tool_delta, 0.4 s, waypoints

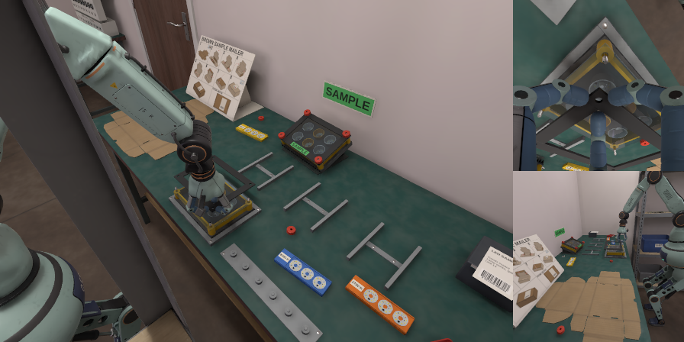R -144 606 554, 1 99 14, -85 -7 53, 25, tips 0 -20 132, 17 10 132, -19 10 134. Base. Camera 694, -2 65 76, 100 4 0

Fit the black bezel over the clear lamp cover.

R502501500500500500486t500508496i487494492m517491487 B500500501
